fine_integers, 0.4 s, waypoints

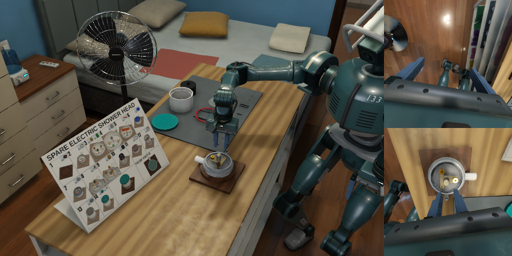R 514 -256 935, 0 -1 -100, 59 -81 1, 27. L 436 276 1037, 0 0 -100, 22 -98 0, 110. Base. Camera 1212 490 1802, -47 -63 -61, -80 60 0
51443,-25644,93487,29722,9727,-47,2702,43569,27590,103659,31221,3472,74,11000,0,0,0

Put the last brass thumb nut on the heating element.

39483,-36233,91159,26460,16815,-93,2703,43572,27572,103637,31226,3474,80,11000,-2,4,1
